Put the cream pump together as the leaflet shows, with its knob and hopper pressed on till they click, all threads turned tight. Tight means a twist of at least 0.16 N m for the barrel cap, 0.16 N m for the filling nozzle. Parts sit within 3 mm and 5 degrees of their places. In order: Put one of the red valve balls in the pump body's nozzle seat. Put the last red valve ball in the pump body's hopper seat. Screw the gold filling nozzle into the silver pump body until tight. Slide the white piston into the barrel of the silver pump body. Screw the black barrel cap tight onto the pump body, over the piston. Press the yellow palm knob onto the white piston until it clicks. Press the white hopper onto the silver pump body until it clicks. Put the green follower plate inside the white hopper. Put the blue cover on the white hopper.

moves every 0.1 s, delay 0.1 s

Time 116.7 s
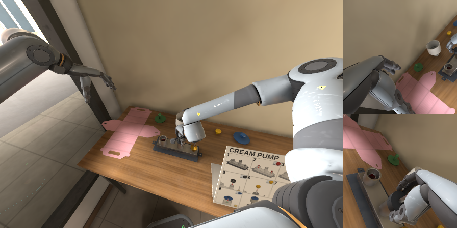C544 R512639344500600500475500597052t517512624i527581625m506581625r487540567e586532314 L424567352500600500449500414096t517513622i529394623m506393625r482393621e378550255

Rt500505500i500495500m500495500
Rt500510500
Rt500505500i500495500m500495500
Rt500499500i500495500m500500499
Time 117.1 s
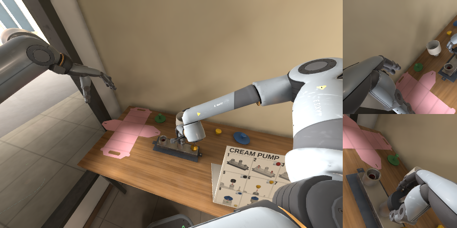C544 R512639344500600500476500597047t517514624i526578625m506578625r487540567e586533314 L425567352500600500449500414096t517513622i529394623m506393625r482393621e378550255

Rt500505499i500497500m500497499
Rt501516497i500494499m500493498r500500498
Rt502526495i499490498m500489498r500500497
Rt502527494i499489498m500489497
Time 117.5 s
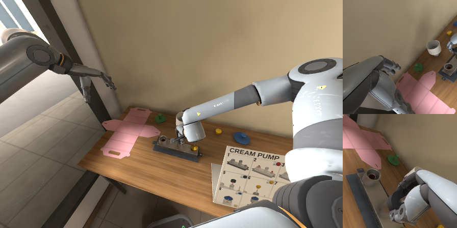C544 R512639344500600500476500597044t517515624i526576625m506577624r487540566e586533314 L425567352500600500449500414096t517513622i529394623m506393625r482393621e378550255

R500499501500508500500t502527494i499488498m500487497r500500497
R500500501500524500500r500500497
R501500501500538500500e475511515
R501500501500548501500i499488498r500500497
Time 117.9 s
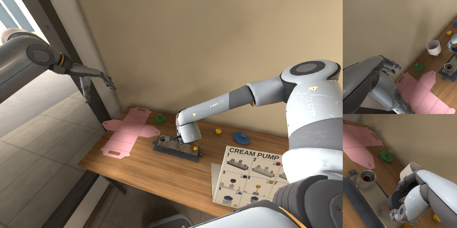C544 R512639344500600500500500600043t517516624i526575625m506577624r487540562e583534316 L425566352500600500449500414096t517513622i529394623m506393625r482393621e378550255

R501500500500553501500
R502500499500554500500 L501500500
R503500499499554500500r500501498
R503500498499554500500
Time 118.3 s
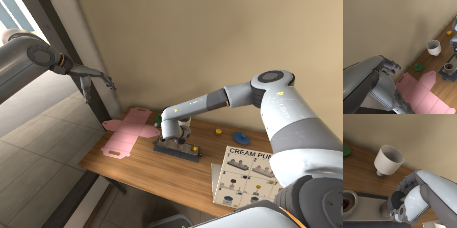C544 R512639345500600501572500570043t517517624i526575625m506577624r487540559e570543322 L425567352500600500449500414096t517513622i529394623m506393625r482393621e379550255

R502500497500553500500
R502500497500553501500t501526494r500501499
R502500496500554501500
R502501495500554501500e495511500
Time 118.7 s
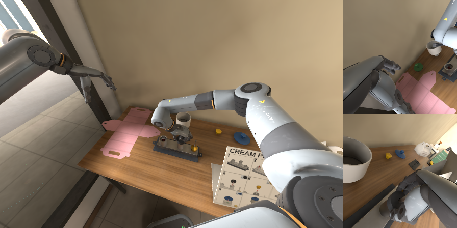C544 R513639345501600500600499505043t518516624i526576625m506577624r487541558e562553324 L425567352500600500449500414096t517513622i529394623m506393625r482393621e379550255

R501501495500553501500e498507500 L500499498
R501500495500553501500
R501500495500553502500
R500501495500554502500
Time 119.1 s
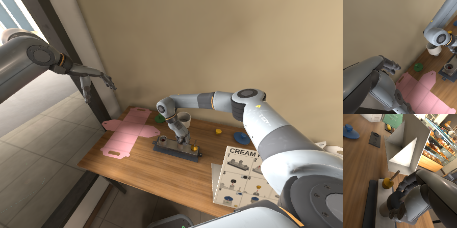C544 R513639344501600500564499423043t518515624i526575625m506575624r487542557e562558323 L425567352500600500449500414096t517513622i529394623m506393625r482393621e379550255

R500501495501554501500
R500501496501554501500
R499501496501554501500
R499501497501554501500
